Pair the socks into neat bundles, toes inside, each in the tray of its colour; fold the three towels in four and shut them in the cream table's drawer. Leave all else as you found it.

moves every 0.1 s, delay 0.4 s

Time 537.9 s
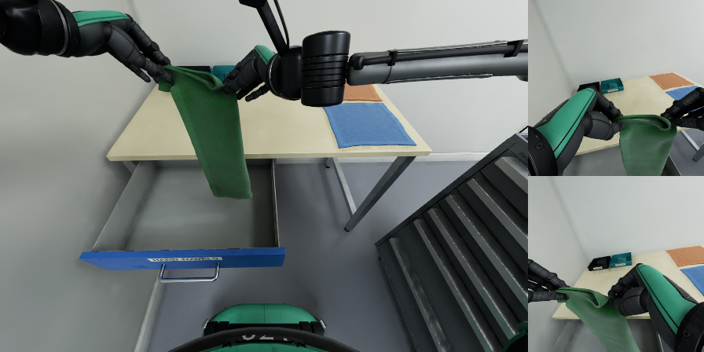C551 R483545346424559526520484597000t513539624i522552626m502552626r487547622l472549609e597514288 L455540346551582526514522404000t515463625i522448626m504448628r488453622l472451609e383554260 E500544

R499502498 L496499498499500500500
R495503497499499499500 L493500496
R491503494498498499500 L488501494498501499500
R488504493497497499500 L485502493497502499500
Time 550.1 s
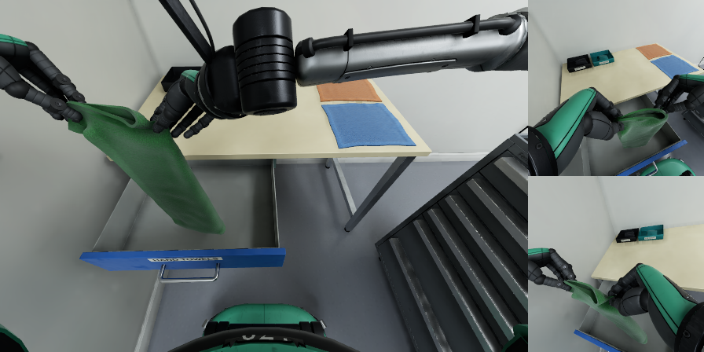C551 R459546316422561491492505600000t513539624i522552626m502552626r487547622l472549609e584514295 L431541316552585492496493400000t515464625i522448626m504448628r488453622l472451609e378558240 E500544

hold
hold
hold
hold
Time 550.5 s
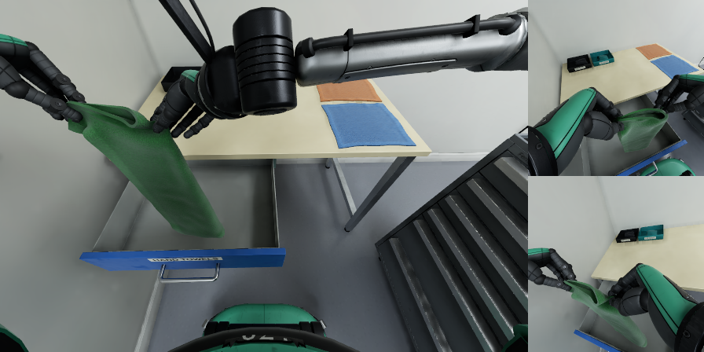C551 R459546316422561491492505600000t513539624i522552626m502552626r487547622l472549609e584514295 L431541316552585492496493400000t515464625i522448626m504448628r488453622l472451609e378558240 E500544

hold
hold
hold
hold
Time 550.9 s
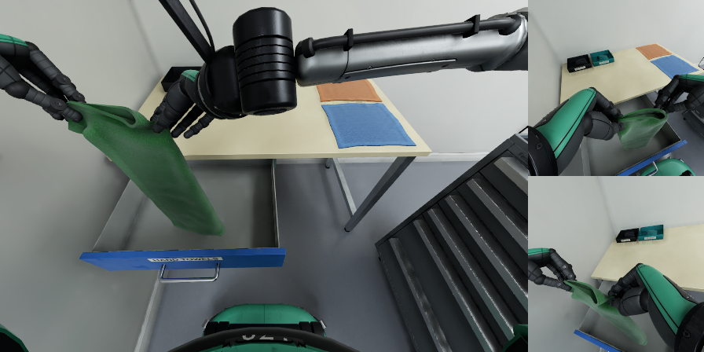C551 R459546316422561491492505600000t513539624i522552626m502552626r487547622l472549609e584514295 L431541316552585492496493400000t515464625i522448626m504448628r488453622l472451609e378558240 E500544

hold
hold
hold
hold
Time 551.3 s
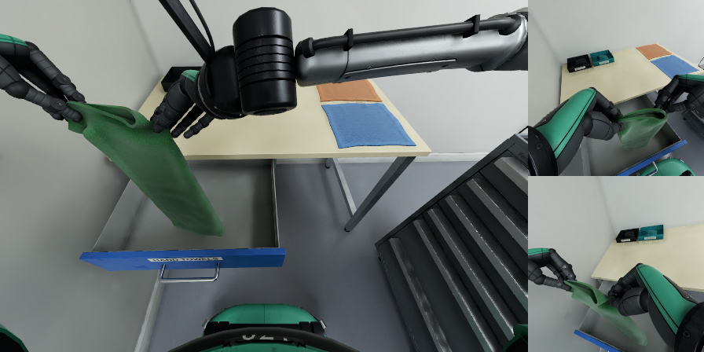C551 R459546316422561491492505600000t513539624i522552626m502552626r487547622l472549609e584514295 L431541316552585492496493400000t515464625i522448626m504448628r488453622l472451609e378558240 E500544

hold
hold
hold
hold
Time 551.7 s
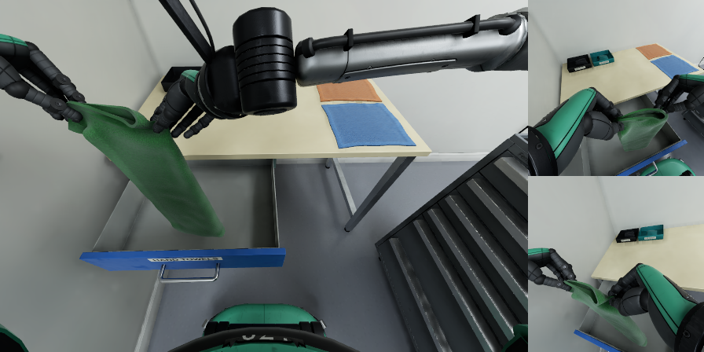C551 R459546316422561491492505600000t513539624i522552626m502552626r487547622l472549609e584514295 L431541316552585492496493400000t515464625i522448626m504448628r488453622l472451609e378558240 E500544

hold
hold
R501503497 L499502497
R501506493 L498506493
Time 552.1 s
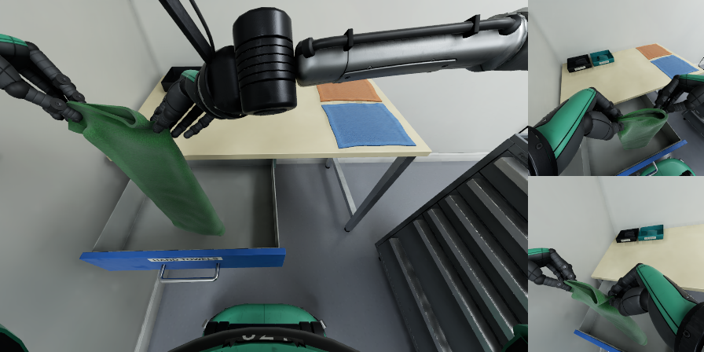C551 R459546316422561491492505600000t513539624i522552626m502552626r487547622l472549609e584514295 L431541316552585492496493400000t515464625i522448626m504448628r488453622l472451609e378558240 E500544

R500511491 L499510491
R500514491 L499513491
R500517497 L499516497
R501519505501501500500 L498518505500499500500
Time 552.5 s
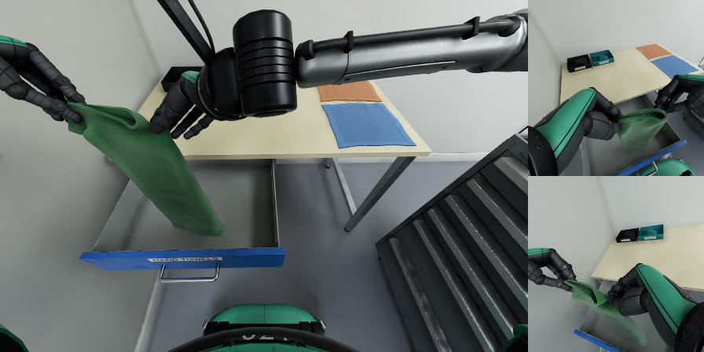C551 R459547315421561491492505600000t513539624i522552626m502552626r487547622l472549609e584514295 L431542315552585492496493400000t515464625i522448626m504448628r488453622l472451609e378558239 E500544

R501519515e498511503 L499518515501499500500
R501519520501502500500e500508502 L499518521501499500500
R501519524 L499518524501499500500
R500517524502501500500 L498516524502499500500
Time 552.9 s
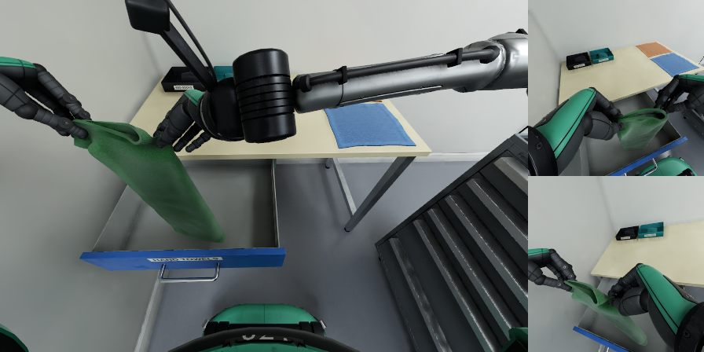C551 R459552313421561491493505600000t513539624i522552626m502552626r487547622l472549609e583517296 L431547313552585492496493400000t515464625i522448626m504448628r488453622l472451609e381566238 E500544

R501521522501502499500 L499519521502499500500
R501519520502502499500 L499518521502498500500
R501519520502502500500 L499518520503498500500
R501520519502502500500e496512503 L499518519503498500500
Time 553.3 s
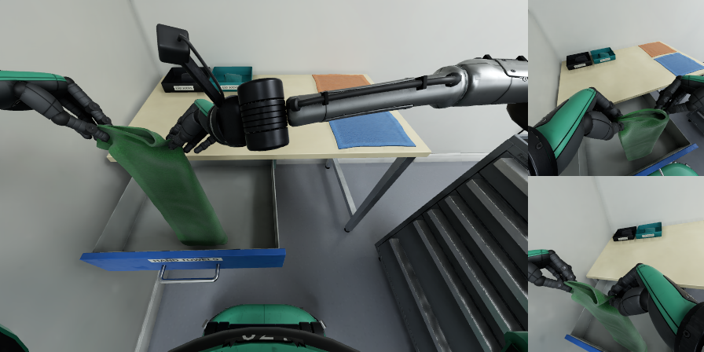C550 R459560321421561494495504600000t513539624i522552626m502552626r487547622l472549609e583522297 L431555321553585494497495400000t515464625i522448626m504448628r488453622l472451609e381567237 E500544

R501520519502503500500e496512503 L499518518503498500500
R501519519502503500500e495512503 L499518519503498500500
R501519519502503500500 L499518519503498500500
R501520518 L499519519502498500500
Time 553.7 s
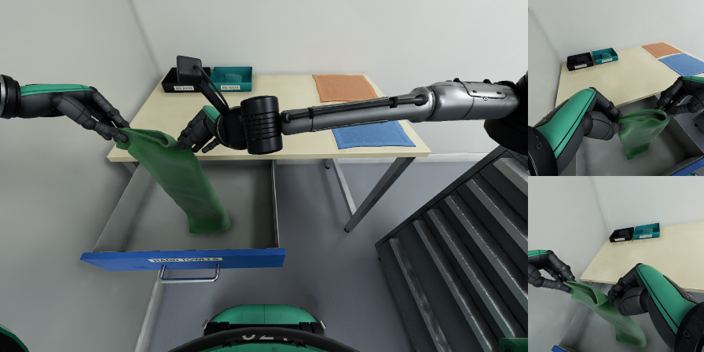C550 R459567330421561497497501600000t513539624i522552626m502552626r487547622l472549609e582527298 L431562329553585498499498400000t515463625i522448626m504448628r488453622l472451609e382568238 E500544

R501519519502502500500 L499518519503498500500
R501519519502503500500 L499518519
R501520519502503500500 L499519519503498500500
R500520519502503500500e493512501 L499518519
